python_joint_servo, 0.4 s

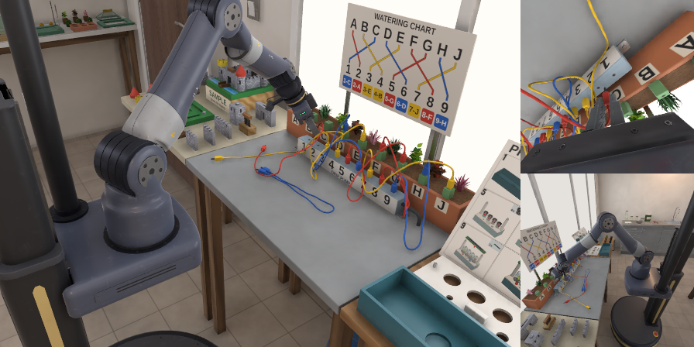R joints -20 53 69 -34 37 73, 679 152 921, 50 -17 -85, 45 89 9, 12. Torso joints 518. Base. Camera -159 -787 1532, 48 70 -53, 83 -55 1
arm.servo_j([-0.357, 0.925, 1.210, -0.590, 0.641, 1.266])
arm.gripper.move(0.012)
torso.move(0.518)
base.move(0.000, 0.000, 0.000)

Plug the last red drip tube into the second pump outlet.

arm.servo_j([-0.385, 0.927, 1.336, -1.082, 0.545, 1.602])
arm.gripper.move(0.000)
